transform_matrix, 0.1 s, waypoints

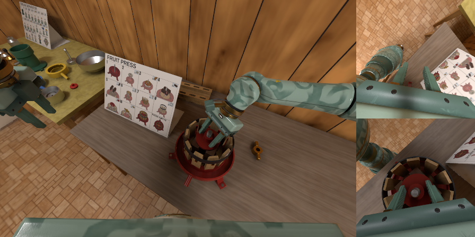R 383 -99 183, -22 41 -89, 87 49 1, 52. L 361 369 321, 1 1 -100, 100 -1 1, 40. Base. Camera 126 1 629, 61 1 -80, 1 -100 0
right matrix: -0.436 0.873 -0.221 0.383 0.772 0.488 0.407 -0.099 0.463 0.007 -0.886 0.183; gripper: 0.052
left matrix: 0.005 1.000 0.007 0.361 1.000 -0.005 0.006 0.369 0.006 0.006 -1.000 0.321; gripper: 0.040
base: 0.000 0.000 0.000

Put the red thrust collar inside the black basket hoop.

right matrix: -0.438 0.872 -0.218 0.384 0.772 0.489 0.406 -0.099 0.461 0.009 -0.887 0.213
left matrix: 0.005 1.000 0.007 0.360 1.000 -0.005 0.006 0.368 0.006 0.006 -1.000 0.321
base: 0.000 0.000 -0.001
